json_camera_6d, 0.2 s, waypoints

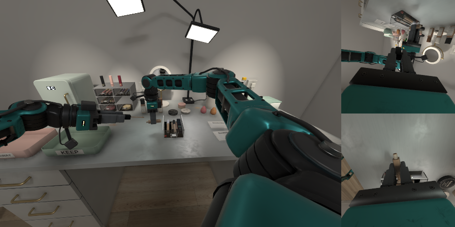R -94 39 616, 0 88 47, -18 -46 87, 16. L -185 13 416, 76 4 64, -58 -39 71, 17. Camera 404, 0 -88 -48
{"right": {"position": [-0.094, 0.039, 0.616], "rotation": [-0.983, 0.086, -0.163, -0.185, -0.462, 0.867], "gripper": 0.016}, "left": {"position": [-0.185, 0.013, 0.416], "rotation": [-0.278, 0.920, 0.275, -0.582, -0.389, 0.714], "gripper": 0.017}}

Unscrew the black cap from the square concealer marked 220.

{"right": {"position": [-0.101, 0.082, 0.649], "rotation": [-0.983, 0.084, -0.163, -0.183, -0.470, 0.864], "gripper": 0.011}, "left": {"position": [-0.185, 0.012, 0.416], "rotation": [-0.283, 0.916, 0.285, -0.580, -0.400, 0.710], "gripper": 0.015}}
